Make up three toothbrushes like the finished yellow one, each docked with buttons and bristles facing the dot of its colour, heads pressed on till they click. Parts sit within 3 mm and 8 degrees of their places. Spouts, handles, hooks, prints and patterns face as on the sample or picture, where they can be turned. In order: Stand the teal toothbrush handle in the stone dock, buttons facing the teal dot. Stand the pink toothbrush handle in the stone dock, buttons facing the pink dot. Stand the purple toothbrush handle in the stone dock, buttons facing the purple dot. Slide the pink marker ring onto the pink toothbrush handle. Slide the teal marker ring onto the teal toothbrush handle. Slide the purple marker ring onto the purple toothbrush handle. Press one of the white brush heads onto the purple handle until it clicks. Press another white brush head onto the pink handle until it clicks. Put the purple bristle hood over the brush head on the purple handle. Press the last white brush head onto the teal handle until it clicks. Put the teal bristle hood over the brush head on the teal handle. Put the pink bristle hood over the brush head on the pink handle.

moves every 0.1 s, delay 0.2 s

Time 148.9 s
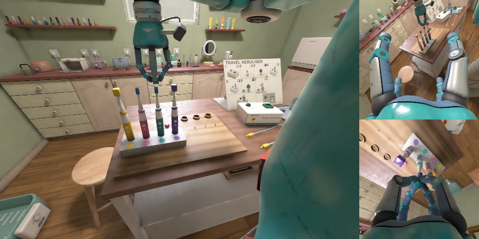C532 R484519342499600504402500481011t500487622i512500623m500511623r487500623e555474355 L414479250548539578586460467126t500573623i573500623m500427623r427500623e398507155 E451533

Ri472499480r527499482
Ri472499480r527499482
Ri472499480r527499482
Ri472499480r526499482
Ri472498480r526498482
Ri472498480r526498482
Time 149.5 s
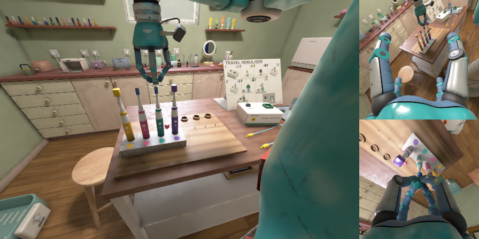C532 R484520341499600504402500481011t500487622i512500623m500511623r487500623e555474355 L414479250548539578586460467126t500573623i573500623m500427623r427500623e398507155 E451533

Ri472498480r526498482
R501501499503499503500i472498480r526498482
R501504498506498505500i472498480r526498482
R502504498506498505500i472498480r526498482
R501504499504499503500i472498480r526498482
R500505500i472498480r526498482
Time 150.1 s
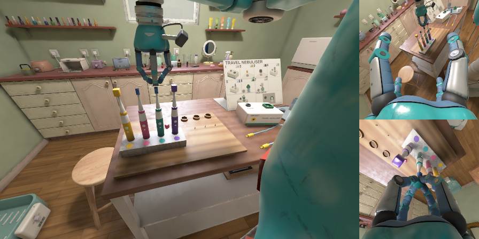C532 R484521341493599510402496479011t500487622i512500623m500511623r487500623e557474355 L414479250548539578586460467126t500573623i573500623m500427623r427500623e398507155 E451533

R500505499i472498480r526498482
R501504499i472498480r526498482
R501504499i472498480r526498482
R501505500i472498480r526498482
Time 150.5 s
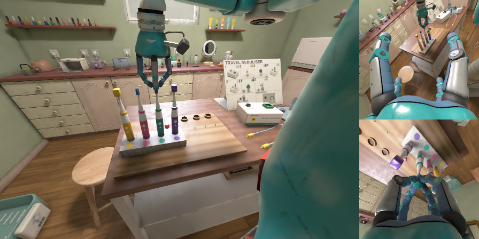C532 R484524341492599511402495479011t500487622i512500623m500511623r487500623e558475355 L414479250548539578586460467126t500573623i573500623m500427623r427500623e398507155 E451533

R501506500i472498480r526498482
R501505500i472498480r526498482
R500505499i472498480r526498482
R500505499i472498480r526498482
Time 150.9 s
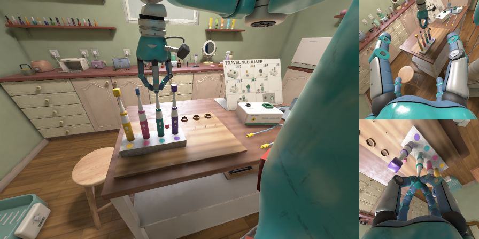C532 R484526341492599511402495479011t500487622i512500623m500511623r487500623e558477355 L414479250548539578586460467126t500573623i573500623m500427623r427500623e398507155 E451533

R501507500i472498480r526498482
R501508500i472498481r526498482
R501499500500500500500i473498481r526498482
Rt500518489i472500480r527500481
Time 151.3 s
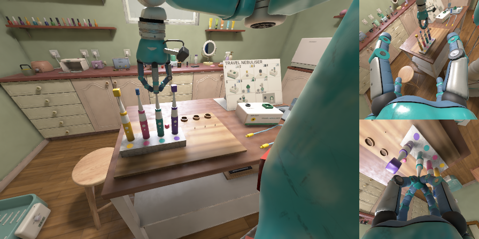C532 R484527341492599512402494479010t500487622i512500623m500511623r487500622e558477355 L414479250548539578586461467126t500573623i573500623m500427623r427500623e398507155 E451533

hold
hold
hold
hold
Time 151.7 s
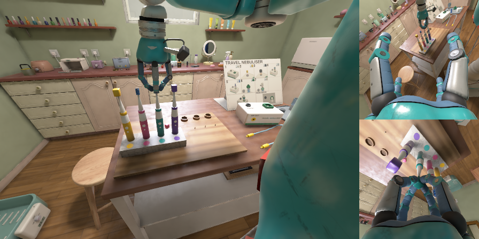C532 R484526341492599512402495479010t500487622i512500623m500511623r487500623e558477355 L414479250548539578586460467126t500573623i573500623m500427623r427500623e398507155 E451533

Rt500513493i479500487m500480488r520500488
Rt500504498i493500497m500494497r506500497
Rt500499500i501500500m500501500r499500500
Rt500498500i502500500m500502500r498500500
Rt500497500i503500500m500503500r497500500
Rt500496500i504500500m500504500r496500500
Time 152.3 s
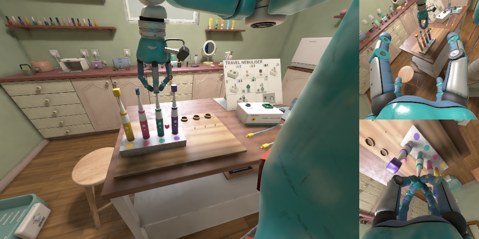C532 R484526341492599512402494479014t500486623i513500623m500513623r486500623e558477355 L414479250548539578586461467126t500573623i573500623m500427623r427500623e398507155 E451533

Rt500496500i504500500
Rt500498500i504500500m500504500
Ri503500500r498500500
Rt500499500
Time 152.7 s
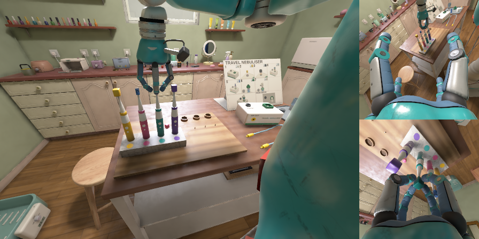C532 R484527341492599512402495479022t500482623i517500623m500517623r482500623e558477355 L414479250548539578586460467126t500573623i573500623m500427623r427500623e398507155 E451533

R501497500
R501490500m500501500
R501483502499499500500
R502478511499495499500
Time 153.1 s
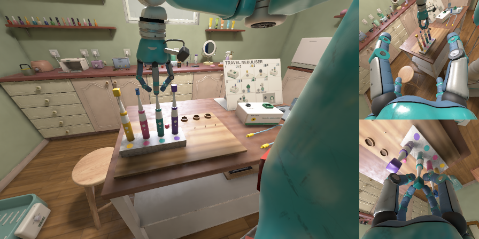C532 R484526341492599512402495479025t500481623i519500623m500519623r481500623e558476355 L414479250548539578586460467126t500573623i573500623m500427623r427500623e398507155 E451533

R504478522499491498500t500499501i501500500m500502500r499500500
R505490535499488497500
R506507541499487497500m500501500
R505527534498486497500i501500500r499500500
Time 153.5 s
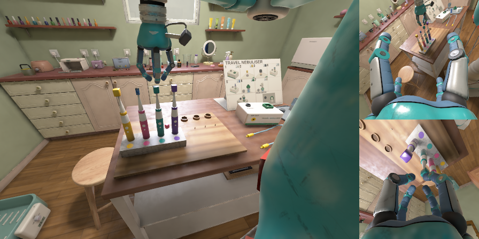C532 R485518348493599510405496469026t500480623i520500623m500520623r480500623e560472355 L414479250548539578586461467126t500573623i573500623m500427623r427500623e398507155 E451533

R504541524498485498500
R503548515498485498500
R502549510499486498500
R501550505499486498500
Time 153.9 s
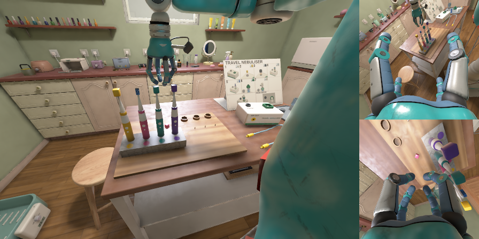C532 R487532362496600505414499450028t500479624i521500623m500521623r479500623e561478354 L414479250548539578586460467126t500573623i573500623m500427623r427500623e398507155 E451533

R501550503498486498500
R501546502498487499500
R501541501499488499500
R501534500499490499500
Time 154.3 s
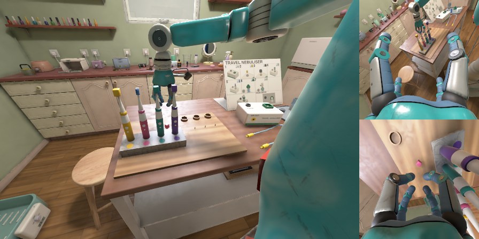C532 R487554364499600501426500432028t500479624i521500623m500521623r479500623e558489353 L414479250548539578586460467126t500573623i573500623m500427623r427500623e398507155 E451533

R501525499499493499500
R501517500500496500500
R500510500500498500500
R500504499
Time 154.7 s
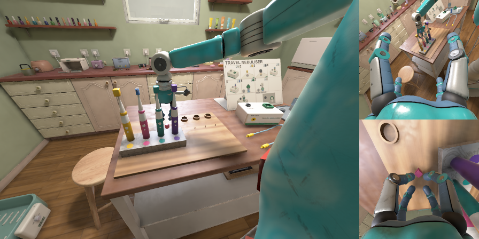C532 R488568365500600500436500423028t500479624i521500623m500521623r479500623e556495351 L414479250548539578586460467126t500573623i573500623m500427623r427500623e398507155 E451533

hold
hold
hold
hold
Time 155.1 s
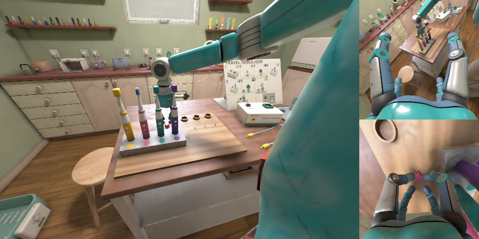C532 R487571365500600500437500422028t500479624i521500623m500521623r479500623e555496351 L414479250548539578586460467126t500573623i573500623m500427623r427500623e398507155 E451533

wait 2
R501506500500499501500
R501513501e497503499
R501515500501501500500e496505498
R500511500501503500500t500505500i495500500m500496500r504500500
R500507499t500506500m500495500r505500500
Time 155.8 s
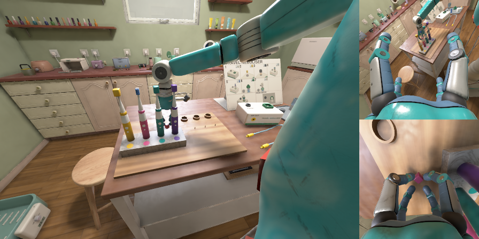C532 R487574365500600500437500422028t500479624i521500623m500521623r479500623e554497350 L414479250548539578586460467126t500573623i573500623m500427623r427500623e398507155 E451533

R500501500500499501500t500506500i495500500
Rt500506500i494500500m500495500r505500500
R501498500500499500500t500506500i494500500m500495500r505500500
Rt500506500i494500500m500495500r505500500
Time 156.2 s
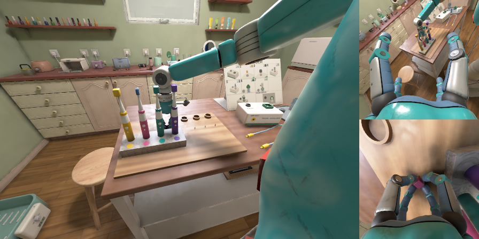C532 R487577365499600500436500423019t500485624i517500623m500517623r483500623e554498350 L414479250548539578586460467126t500573623i573500623m500427623r427500623e398507155 E451533

R500499499500499500500t500501499i499500499m500500499r505500500
Rt500509495i488500494m500488494r511500495
Rt500516490i478500486m500478487r521500487
Rt500519488i474500483m500474484r524500483
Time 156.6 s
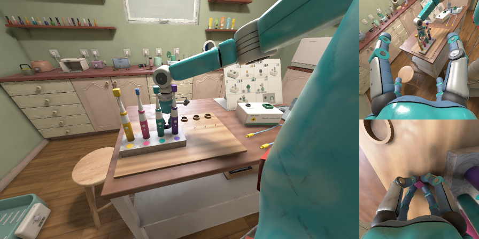C532 R487577365499600500437500422014t500488624i514500624m500515624r486500624e554498350 L414479250548539578586460467126t500573623i573500623m500427623r427500623e398507155 E451533

Rt500515491i479500487m500479488r519500487
R501497500
R501491500
R500484500500502500500
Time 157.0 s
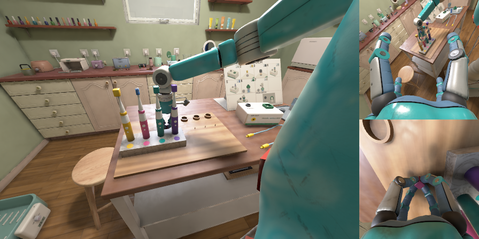C532 R487577365499600500438500422011t500489623i512500623m500514623r488500623e554498350 L414479250548539578586460467126t500573623i573500623m500427623r427500623e398507155 E451533

R500474499500505500500
R500465499500507500500
R500457498500509500500
R499452497500511500500
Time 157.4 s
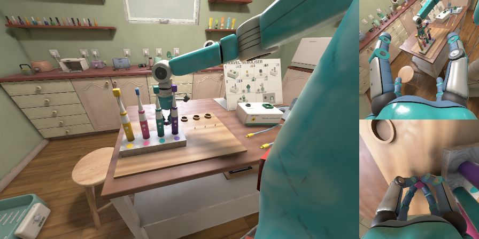C532 R487569365499600500434500425011t500489623i512500623m500514623r488500623e556493351 L414479250548539578586460467126t500573623i573500623m500427623r427500623e398507155 E451533

R498450496500512500500
R497450495500511500500
R496449493500511500500
R495450490500512499500
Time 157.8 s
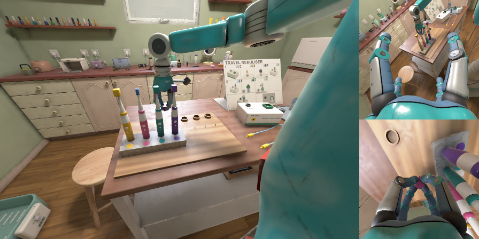C532 R486548364499600501422500437011t500489623i512500623m500514623r488500623e558484354 L414479250548539578586460467126t500573623i573500623m500427623r427500623e398507155 E451533

R493452486499512499500e493479503
R490455482499511500500e491481502
R485461475500511500500e483487501
R481470468500511500500e477492500
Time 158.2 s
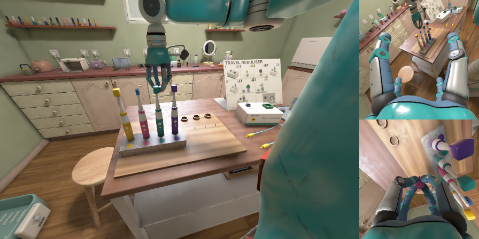C532 R484527359499600500412500452011t500489623i512500623m500514623r488500623e556475355 L414479250548539578586460467126t500573623i573500623m500427623r427500623e398507155 E451533

R480479465500511500500e475496499
R481488468500509500500e476499498
R485499474500507500500
R489507482500506500500
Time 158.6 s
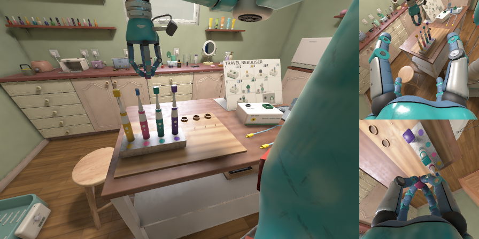C532 R475516345499600501406499467011t500489623i512500623m500514623r488500623e546473355 L414479250548539578586460467126t500573623i573500623m500427623r427500623e398507155 E451533

R494510490500504500500
R499509496499502500500
R501505499
hold
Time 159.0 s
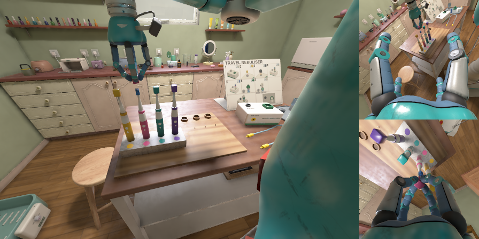C532 R471519338500600500403500474011t500489623i512500623m500514623r488500623e542476354 L414479250548539578586460467126t500573623i573500623m500427623r427500623e398507155 E451533

hold
hold
hold
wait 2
R501500499501501500500
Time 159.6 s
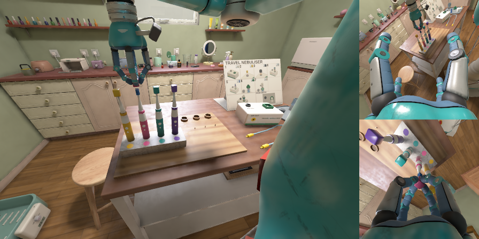C532 R471520338500600500403499475011t500489623i512500623m500514623r488500623e542476354 L414479250548539578586460467126t500573623i573500623m500427623r427500623e398507155 E451533

R501502499501503501500
R501504499501503501500
R501504500i479500487m501479488r518500489
R500504500m501479488
R500504499m501479488
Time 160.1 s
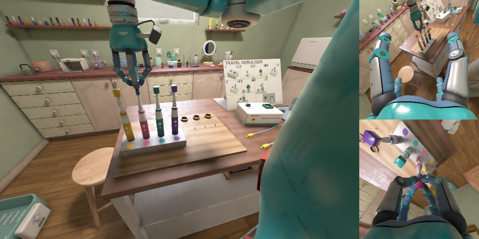C532 R471521338499600501402499478011t500489623i512500623m500514623r488500623e542477354 L414479250548539578586460467126t500573623i573500623m500427623r427500623e398507155 E451533

R501504499m501479488
R501505499m501479488
R501505500m501479488
R501505500m501479488
